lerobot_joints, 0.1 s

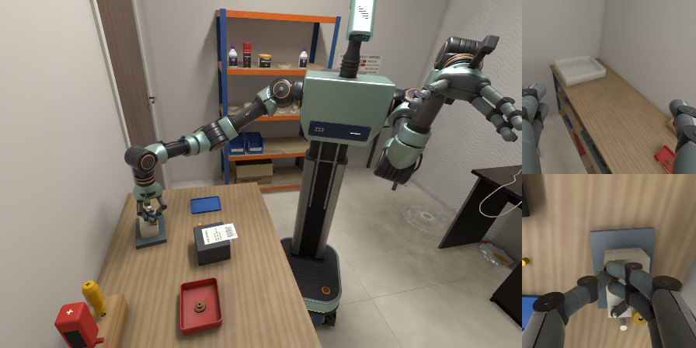R joints 29 50 61 43 -99 35, 482 -622 104, 0 0 -100, 54 -84 0, 0, tips 0 -8 145, 12 6 145, -12 6 146. L joints 63 -16 113 -2 -104 90, 635 117 607, 92 -24 -31, -21 -97 12, 126, tips 0 75 145, 12 -74 147, -12 -74 147. Torso joints 752. Base. Camera 1101 -140 724, -84 -14 -52, -19 98 5
{"right_j1.pos": 28.6, "right_j2.pos": 50.1, "right_j3.pos": 61.5, "right_j4.pos": 42.8, "right_j5.pos": -98.6, "right_j6.pos": 35.4, "right_grip.pos": 0, "right_thumb_x.pos": 0.0, "right_thumb_y.pos": -7.7, "right_thumb_z.pos": 144.6, "right_index_x.pos": 11.5, "right_index_y.pos": 5.7, "right_index_z.pos": 145.2, "right_middle_x.pos": -11.5, "right_middle_y.pos": 5.7, "right_middle_z.pos": 145.5, "left_j1.pos": 63.2, "left_j2.pos": -15.9, "left_j3.pos": 112.5, "left_j4.pos": -1.8, "left_j5.pos": -104.2, "left_j6.pos": 89.8, "left_grip.pos": 100, "left_thumb_x.pos": 0.0, "left_thumb_y.pos": 75.1, "left_thumb_z.pos": 145.4, "left_index_x.pos": 11.5, "left_index_y.pos": -74.1, "left_index_z.pos": 146.5, "left_middle_x.pos": -11.5, "left_middle_y.pos": -74.1, "left_middle_z.pos": 146.5, "t1.pos": 751.6, "forward.pos": 0.0, "left.pos": 0.0, "turn_left.pos": 0.0}

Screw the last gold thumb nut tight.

{"right_j1.pos": 28.4, "right_j2.pos": 50.4, "right_j3.pos": 61.2, "right_j4.pos": 43.0, "right_j5.pos": -98.3, "right_j6.pos": 6.8, "right_grip.pos": 0, "right_thumb_x.pos": 0.0, "right_thumb_y.pos": -7.9, "right_thumb_z.pos": 145.0, "right_index_x.pos": 11.5, "right_index_y.pos": 5.8, "right_index_z.pos": 145.1, "right_middle_x.pos": -11.5, "right_middle_y.pos": 5.6, "right_middle_z.pos": 145.5, "left_j1.pos": 63.2, "left_j2.pos": -15.9, "left_j3.pos": 112.5, "left_j4.pos": -1.8, "left_j5.pos": -104.2, "left_j6.pos": 89.8, "left_grip.pos": 100, "left_thumb_x.pos": 0.0, "left_thumb_y.pos": 75.2, "left_thumb_z.pos": 145.4, "left_index_x.pos": 11.5, "left_index_y.pos": -74.1, "left_index_z.pos": 146.5, "left_middle_x.pos": -11.5, "left_middle_y.pos": -74.1, "left_middle_z.pos": 146.5, "t1.pos": 751.6, "forward.pos": 0.0, "left.pos": 0.1, "turn_left.pos": 0.0}
